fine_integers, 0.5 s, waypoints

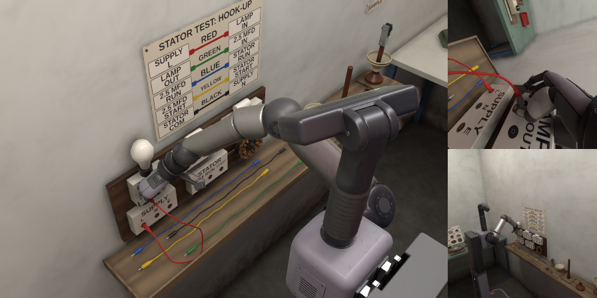R 555 109 216, 41 -3 -91, 8 100 0, 2, tips 13 29 90, 16 48 92, 6 38 53, -9 37 47. Base. Camera -167 515 1181, 52 -50 -70, -70 -71 -1
55541,10901,21603,1066,27159,-207,167,1268,2869,8997,1625,4837,9205,557,3756,5264,-913,3655,4692,0,0,0

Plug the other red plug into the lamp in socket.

55329,10887,21538,1057,27165,-205,791,1248,2356,9017,1681,5284,9230,559,3684,5317,-865,3614,4690,1,1,0
